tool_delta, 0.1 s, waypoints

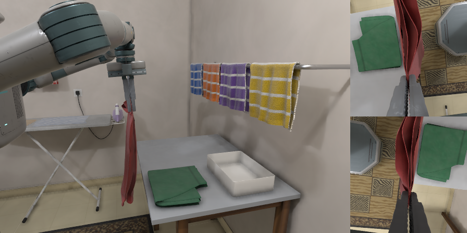R -161 159 771, 7 100 1, 97 -7 24, 4. L -210 160 973, 7 100 2, -97 7 -24, 5. Base. Camera 1392, 0 24 97, 100 0 0

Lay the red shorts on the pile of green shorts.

R503490559494500500497 L497510559506500500498 B500499500
